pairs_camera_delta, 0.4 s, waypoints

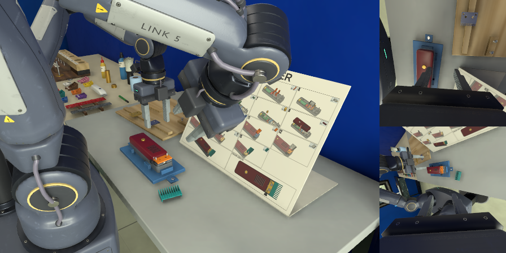R -5 -8 533, -38 39 84, 42 88 -21, 46. L -97 -18 895, 3 90 44, 79 -29 54, 56. Base. Camera 469, -3 -90 -44

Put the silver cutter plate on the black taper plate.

R: position x=+0 y=+0 z=+0 rotation rx=-0.1 ry=+0.0 rz=+0.0 | L: position x=-25 y=-43 z=+106 rotation rx=+0.2 ry=-2.2 rz=-1.0 | base forward=+0 left=+0 turn_left=+0.0
